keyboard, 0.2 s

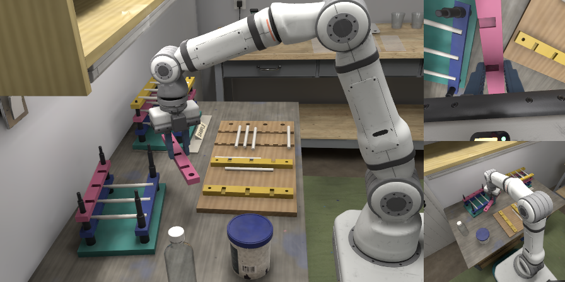R -115 540 924, 0 100 0, 94 0 35, 28. Base. Camera 706, -3 49 87, 100 6 0

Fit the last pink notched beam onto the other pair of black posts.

> a23 r10 s14 e8 x28
